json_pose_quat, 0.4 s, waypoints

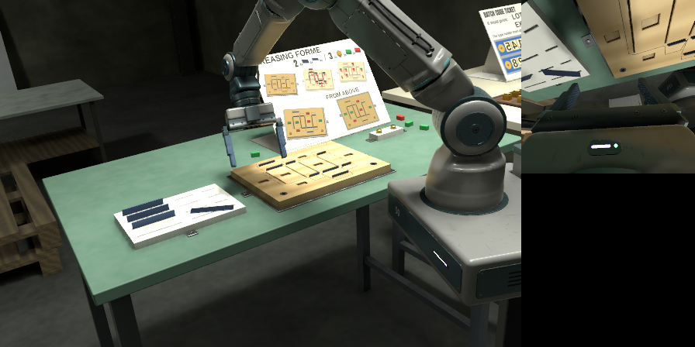R 436 -242 103, -5 49 -87, -100 -9 0, 110. Base. Camera 554 857 517, -10 -92 -38, -98 15 -10
{"arm": {"position": [0.436, -0.242, 0.103], "rotation": [0.173, -0.714, 0.651, 0.190], "gripper": 0.110}, "base": [0.000, 0.000, 0.000]}

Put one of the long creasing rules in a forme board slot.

{"arm": {"position": [0.556, -0.197, 0.069], "rotation": [0.346, -0.586, 0.667, 0.304]}}
